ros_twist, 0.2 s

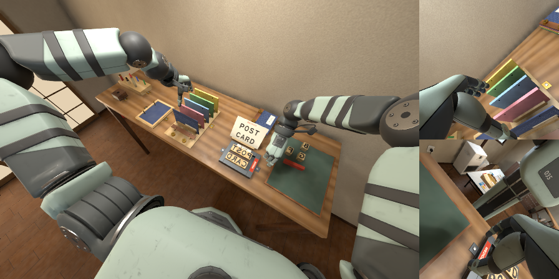R 429 -111 81, -2 -1 -100, -99 16 2, 33, tips 13 6 105, 13 66 106, 5 36 62, -8 34 55. L 508 290 205, 0 0 -100, -100 0 0, 81, tips 13 10 103, 18 -89 104, 3 -89 105, -11 -90 102. Base. Camera 119 27 591, 50 20 -84, 37 -93 0

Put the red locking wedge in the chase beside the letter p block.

right_twist: {linear: {x: 0.086, y: -0.222, z: 0.000}, angular: {x: 0.03, y: -0.04, z: 0.08}}
right_gripper: {position: 0.021}
right_thumb: {thumb_x: 0.000, thumb_y: 0.028, thumb_z: 0.000}
right_index: {index_x: 0.000, index_y: -0.005, index_z: 0.000}
right_middle: {middle_x: 0.000, middle_y: 0.000, middle_z: 0.000}
right_ring: {ring_x: 0.000, ring_y: 0.000, ring_z: 0.000}
left_twist: {linear: {x: 0.000, y: 0.000, z: 0.000}, angular: {x: 0.00, y: 0.00, z: 0.00}}
left_gripper: {position: 0.081}
left_thumb: {thumb_x: 0.000, thumb_y: 0.000, thumb_z: 0.000}
left_index: {index_x: 0.000, index_y: 0.000, index_z: 0.000}
left_middle: {middle_x: 0.000, middle_y: 0.000, middle_z: 0.000}
left_ring: {ring_x: 0.000, ring_y: 0.000, ring_z: 0.000}
cmd_vel: {linear: {x: 0.000, y: 0.000}, angular: {z: 0.00}}
